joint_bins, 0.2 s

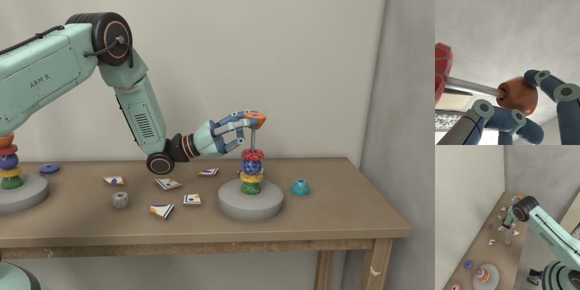R joints 29 61 91 -116 101 158, 399 -491 218, -13 -91 38, 10 37 92, 49, tips 0 29 102, 32 14 151, -31 13 151. Torso joints 291. Base. Camera -481 -385 514, 93 -2 -37, -2 -100 1

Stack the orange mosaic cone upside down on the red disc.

126 125 131 133 119 128 61 128 128 128 128 128 128 128 128 128 128 128 128 128
